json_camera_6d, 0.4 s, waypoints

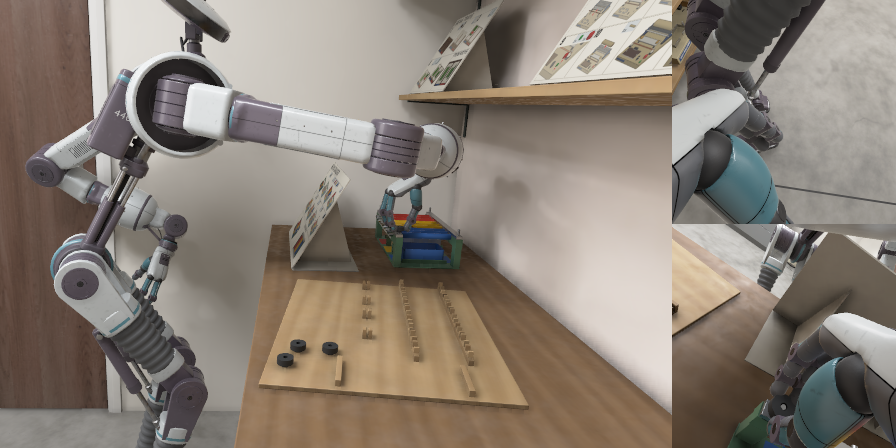R 189 3 1490, -7 97 22, -99 -5 -10, 19, tips 21 38 153, 34 78 154, 9 77 154. L -684 228 1752, -66 71 24, -37 -60 71, 119, tips 21 14 152, 30 -130 154, 6 -130 154. Base. Camera 1280, 6 -97 -23
{"right": {"position": [0.189, 0.003, 1.490], "rotation": [0.082, 0.221, -0.972, -0.994, -0.047, -0.095], "gripper": 0.019, "thumb": [0.021, 0.038, 0.153], "index": [0.034, 0.078, 0.154], "middle": [0.009, 0.077, 0.154]}, "left": {"position": [-0.684, 0.228, 1.752], "rotation": [-0.648, -0.379, -0.660, -0.375, -0.596, 0.710], "gripper": 0.119, "thumb": [0.021, 0.014, 0.152], "index": [0.030, -0.130, 0.154], "middle": [0.006, -0.130, 0.154]}, "base": [0.000, 0.000, 0.000]}

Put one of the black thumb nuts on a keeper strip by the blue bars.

{"right": {"position": [0.188, 0.002, 1.489], "rotation": [0.083, 0.221, -0.972, -0.994, -0.048, -0.095], "gripper": 0.024, "thumb": [0.021, 0.036, 0.153], "index": [0.034, 0.080, 0.155], "middle": [0.009, 0.080, 0.154]}, "left": {"position": [-0.684, 0.228, 1.752], "rotation": [-0.649, -0.379, -0.660, -0.375, -0.596, 0.710], "gripper": 0.119, "thumb": [0.021, 0.014, 0.152], "index": [0.030, -0.130, 0.154], "middle": [0.006, -0.130, 0.154]}, "base": [0.000, 0.000, 0.000]}
